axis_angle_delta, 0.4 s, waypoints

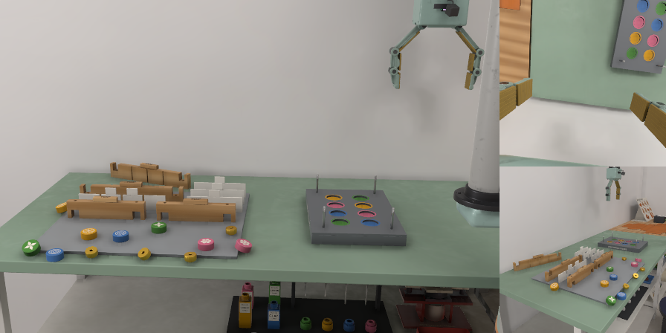R 674 118 304, 0 0 -100, 0 100 0, 176. Base. Camera -812 514 530, 96 6 -29, 6 -100 0

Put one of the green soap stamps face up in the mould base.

position: 0.0 0.0 0.0; rotation: -0.98 -0.20 -0.06 0.1; gripper: 17.6
base: 0.0 0.0 6.6
